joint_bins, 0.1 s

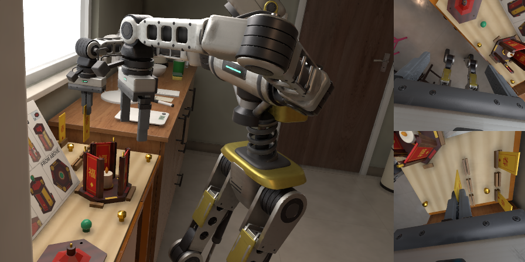R joints 73 72 -75 102 -95 90 -29, 416 -378 949, 0 0 -100, 85 -52 0, 2. L joints 117 29 -105 102 -67 84 -112, 416 89 1073, 0 0 -100, 0 -100 0, 110. Torso joints 432. Base. Camera 681 840 1373, -47 -81 -35, -88 45 12

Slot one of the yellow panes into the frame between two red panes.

133 119 131 131 130 136 139 0 128 128 128 128 128 128 128 255 128 128 128 128
